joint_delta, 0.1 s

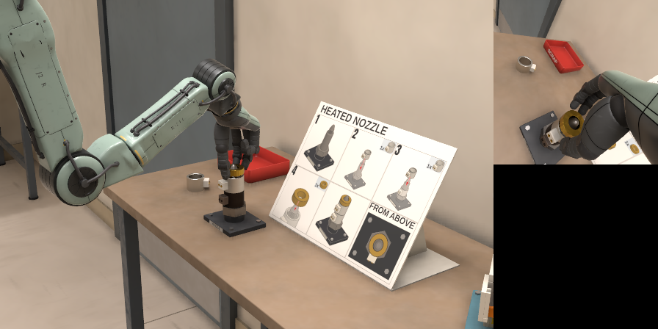R joints 12 7 113 17 -86 -25, 583 -31 994, -1 1 -100, 96 29 0, 55, tips 20 19 149, 31 93 150, 8 93 150, -13 49 78. Torso joints 775. Camera -535 -1095 1561, 69 63 -34, 67 -74 -1

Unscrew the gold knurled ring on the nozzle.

R449474529369537690499t500499500i500500500m500499500r500500502
